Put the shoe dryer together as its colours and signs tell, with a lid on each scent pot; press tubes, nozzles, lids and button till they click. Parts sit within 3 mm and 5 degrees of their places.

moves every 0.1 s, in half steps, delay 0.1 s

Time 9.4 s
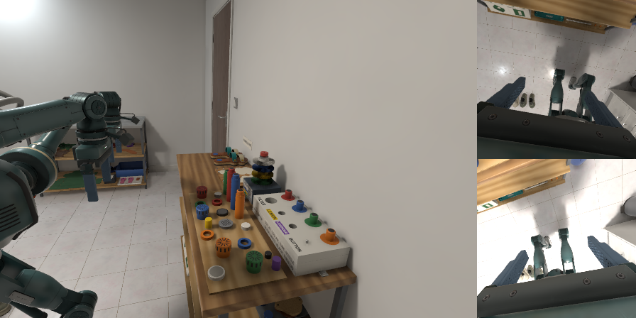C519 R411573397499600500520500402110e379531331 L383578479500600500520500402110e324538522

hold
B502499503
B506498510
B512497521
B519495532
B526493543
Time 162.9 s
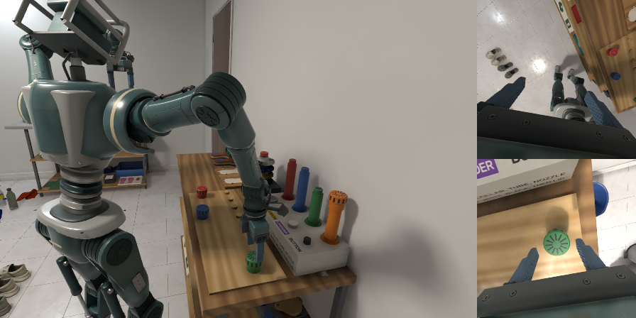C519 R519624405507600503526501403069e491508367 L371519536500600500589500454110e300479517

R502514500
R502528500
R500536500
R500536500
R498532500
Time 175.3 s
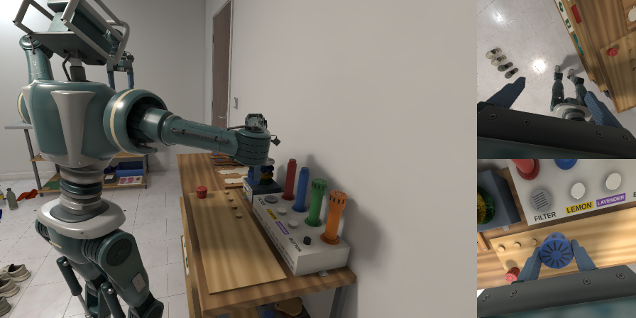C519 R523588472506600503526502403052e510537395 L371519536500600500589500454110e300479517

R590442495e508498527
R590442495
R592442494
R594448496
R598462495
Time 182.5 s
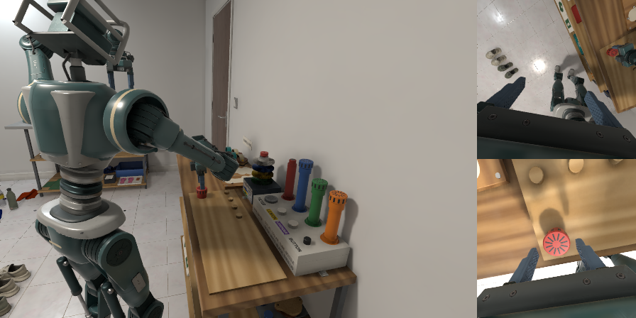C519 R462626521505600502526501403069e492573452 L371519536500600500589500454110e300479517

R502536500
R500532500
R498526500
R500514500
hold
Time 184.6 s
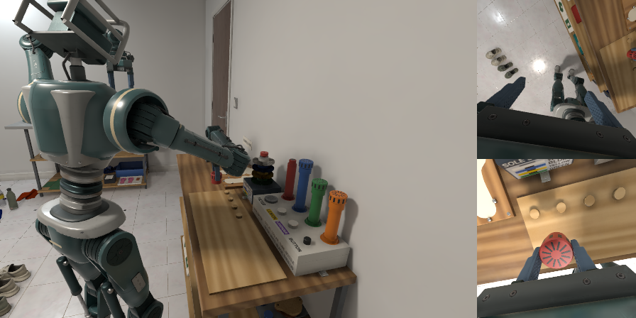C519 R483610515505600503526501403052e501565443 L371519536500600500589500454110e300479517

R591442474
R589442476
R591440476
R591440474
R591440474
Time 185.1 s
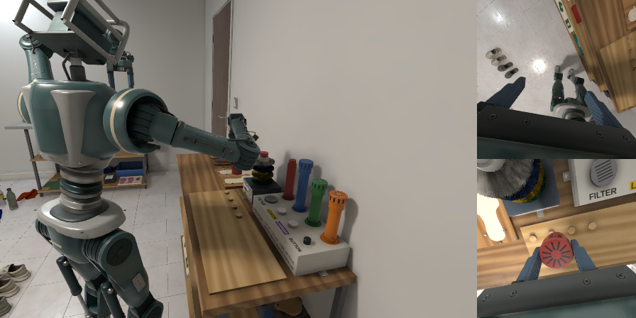C519 R507595508506600503526501403052e508555434 L371519536500600500589500454110e300479517

R591442474
R589442476
R591440474
R591440474
R591442474e507462503
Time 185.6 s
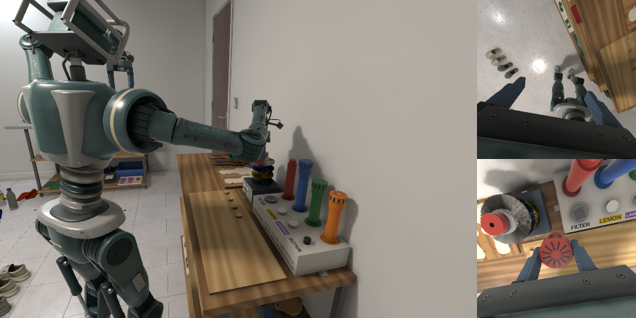C519 R531579502506600503526502404052e511547430 L371519536500600500589500454110e300479517

R591444476e506458513
R595454476
R597472473
R587488475
R564502482
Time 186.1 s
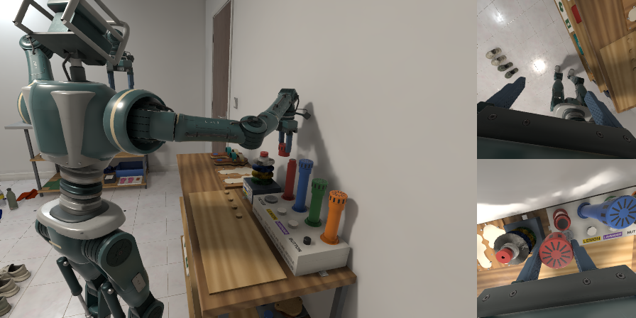C519 R556568495506600503526502403052e512537434 L371519536500600500589500454110e300479517

R537510492
R516514498
R504510501
hold
R500502500
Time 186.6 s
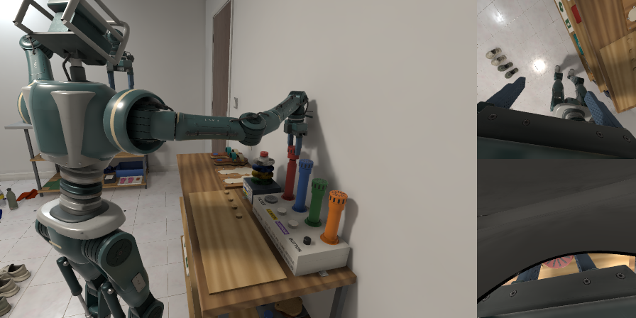C519 R563570493506600503526501404052e512535437 L371519536500600500589500454110e300479517

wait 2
R500502500
R500506500
R500516500
R498522500
R500526500
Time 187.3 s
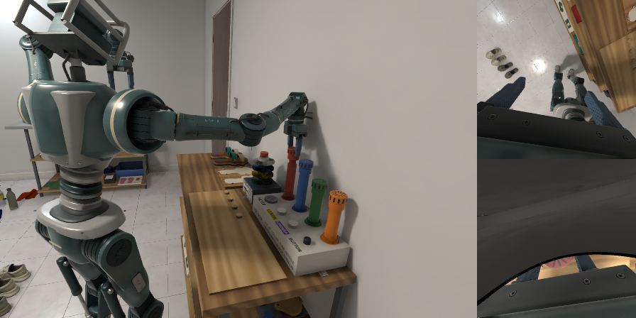C519 R563571493507600503526501403052e512536437 L371519536500600500589500454110e300479517

R500526500
R500530500
R500534500
R500540500
R500544500
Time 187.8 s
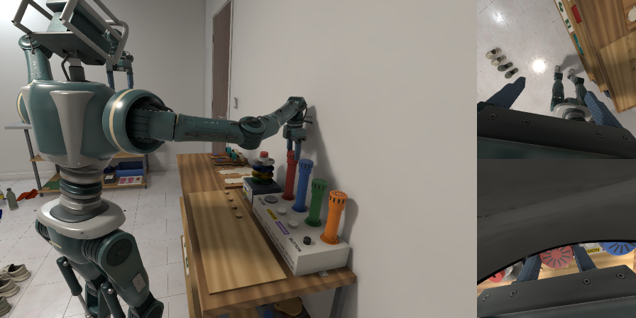C519 R563575493508600504526502403052e512538435 L370519536501600500589500454110e300479517

R502528500
R500516500
R500506500
R500498500
R500496500
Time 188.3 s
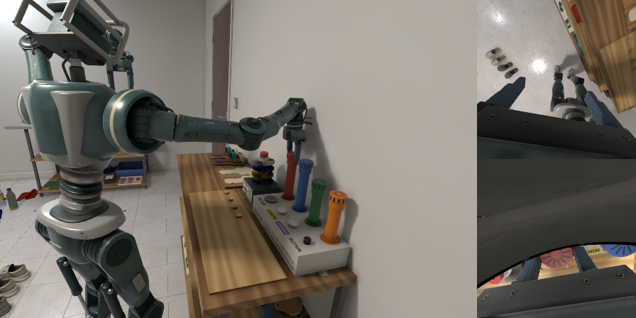C519 R563576493507600504526502403052e512539435 L371519536500600500589500454110e300480517

hold
hold
R500496500500500500524
hold
hold
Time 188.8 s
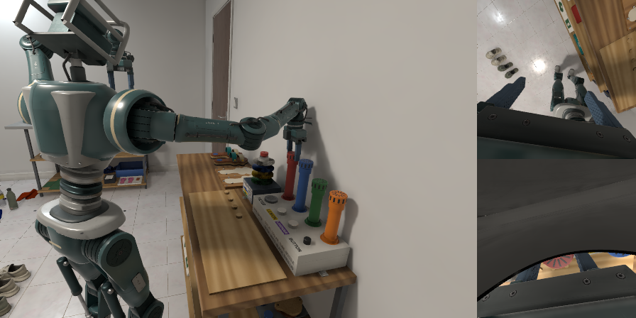C519 R563576493507600504526502403059e512539436 L371519536500600500589500454110e300479517

hold
hold
hold
R500488500
R500466500
R485448496500500498504
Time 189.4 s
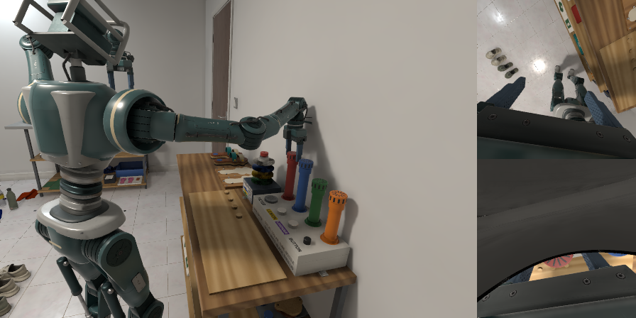C519 R563575493507600503526501403076e512538436 L371519536500600500589500454110e300479517

R462440490501500496500
R441450483503500493500e511498440
R421470475503500493500
R409488471501500494500
R405492472501500492500
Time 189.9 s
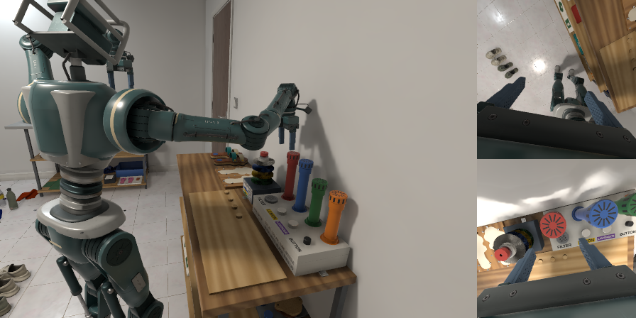C519 R552562490511599505526502404080e514536426 L371519536500600500589500454110e300479517

R405492474503500491500
R407492474503500493500
R420494478503500493500
R439496483
R462498490500500498500
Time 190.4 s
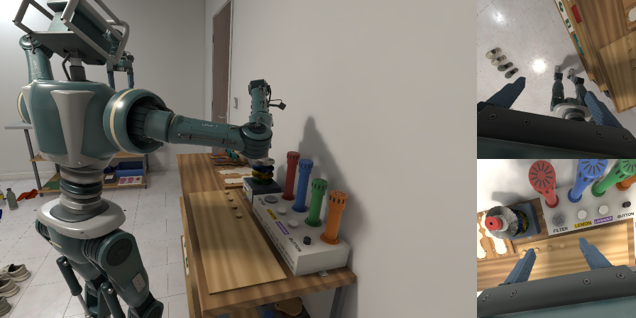C519 R528560483519598507527502404080e513538411 L371519536500600500589500454110e300479517

hold
hold
R500500500500500502500
hold
hold
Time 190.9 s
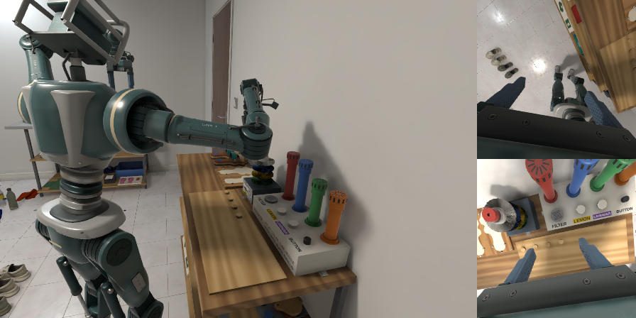C519 R523560481520598507527501404080e513537409 L371519536500600500589500454110e300479517

hold
hold
hold
hold
hold
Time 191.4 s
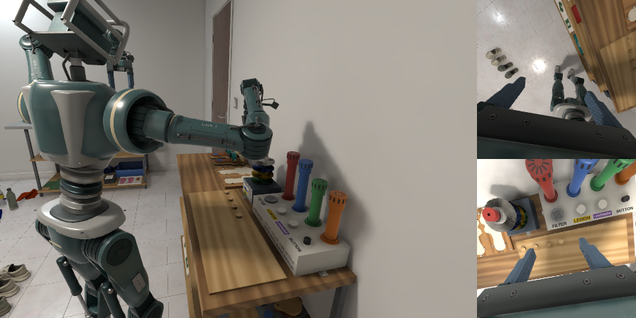C519 R523560481520598507526501404080e513537409 L371519536500600500589500454110e300479517

hold
hold
hold
hold
hold
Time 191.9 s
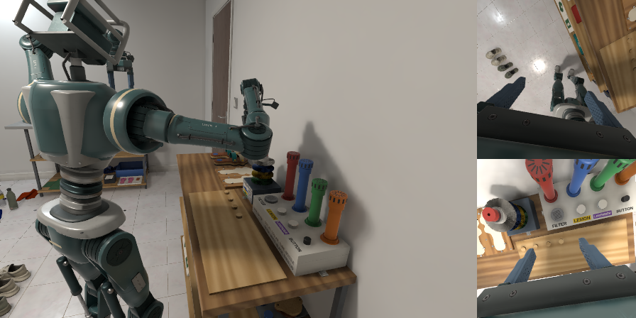C519 R523560481520598507527501404080e513537409 L371519536500600500589500454110e300479517

done
